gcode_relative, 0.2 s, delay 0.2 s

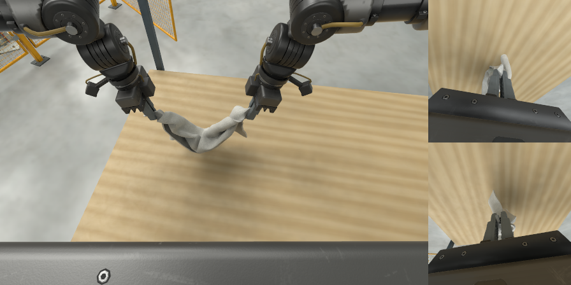R 498 -104 222, 0 21 -98, -100 0 0, 8. L 497 171 222, 0 -21 -98, 100 0 0, 5. Base. Head 0 58. Camera 119 0 676, 53 0 -85, 0 -100 0

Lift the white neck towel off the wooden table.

T1 G91 G1 X0.7 Y-3.9 Z3.3 A0.8 B0.0 C0.0 S7.8
T2 G91 G1 X-0.6 Y3.0 Z3.2 A-0.5 B0.0 C-0.1 S0.0
